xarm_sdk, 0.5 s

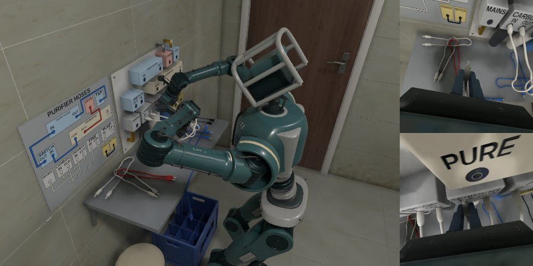R 592 -182 1040, 57 -3 -82, -3 -100 2, 13. L 433 66 1061, 59 -9 -80, -14 -99 1, 13. Base. Camera -62 955 1763, 30 -78 -56, -93 -37 1
right.set_servo_cartesian([591.8, -182.4, 1040.2, 178.9, -35.0, -1.0])
right.set_gripper_position(99)
left.set_servo_cartesian([433.1, 66.4, 1060.7, 179.5, -36.4, -8.0])
left.set_gripper_position(99)
base.move(0.0, 0.0, 0.0)

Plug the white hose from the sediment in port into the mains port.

right.set_servo_cartesian([592.3, -182.1, 1039.9, 179.0, -35.0, -0.9])
right.set_gripper_position(204)
left.set_servo_cartesian([451.8, 50.6, 1058.2, 179.6, -36.4, -8.1])
left.set_gripper_position(0)
base.move(-0.4, 0.0, 0.0)
